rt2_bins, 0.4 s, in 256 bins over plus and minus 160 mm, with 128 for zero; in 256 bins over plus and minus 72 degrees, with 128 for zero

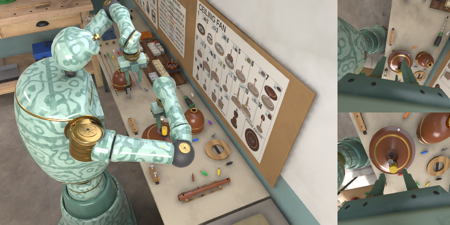R 401 -69 181, -1 0 -100, 100 0 -1, 46. L 321 97 322, -1 2 -100, 100 -3 -1, 42. Base. Camera 104 -901 1103, 25 67 -70, 93 -36 -1

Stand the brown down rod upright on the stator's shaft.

0 145 59 108 115 143 77 148 128 128 128 128 128 128 157 128 128 128
